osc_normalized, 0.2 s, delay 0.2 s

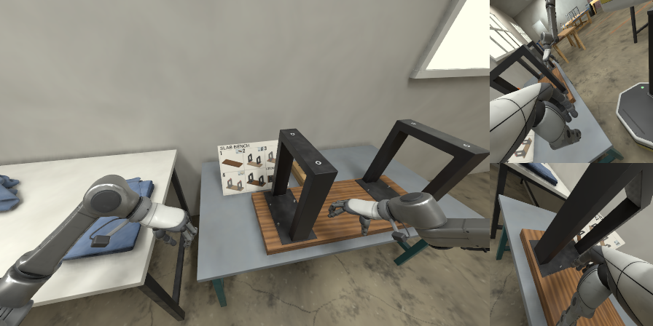R 484 -408 852, 9 -5 -100, 73 68 3, 104, tips 9 -10 133, 24 110 136, 7 112 136, -11 113 131. L 391 185 934, -1 -2 -100, -9 100 -2, 22, tips 15 -32 134, 26 -70 135, 7 -69 135, -11 -44 71. Base. Head -2 37. Camera 139 -2 1421, 79 -3 -61, -4 -100 0

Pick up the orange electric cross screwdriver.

[-0.001, -0.003, -0.001, 0.000, 0.000, 0.000, -0.99, 0.000, 0.000, 0.000, 0.000, 0.000, 0.000, 0.000, 0.000, 0.000, 0.000, 0.000, 0.000, 0.000, 0.000, 0.000, 0.000, 0.000, 0.000, 0.57, 0.000, 0.000, 0.000, 0.000, 0.000, 0.000, 0.000, 0.000, 0.000, 0.000, 0.000, 0.000, 0.121, -0.332, 0.141, 0.000, 0.000]
